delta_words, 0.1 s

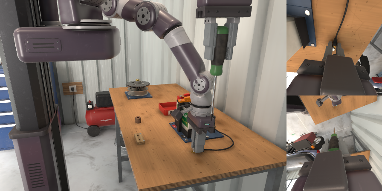R 162 50 442, 0 100 0, 100 0 9, 30. L 179 375 591, -1 100 0, 18 0 -98, 16. Base. Camera 395, 0 31 95, 100 1 0

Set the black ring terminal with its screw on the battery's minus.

R right 0 close 30 L down 4 tipaway 0 B500500500
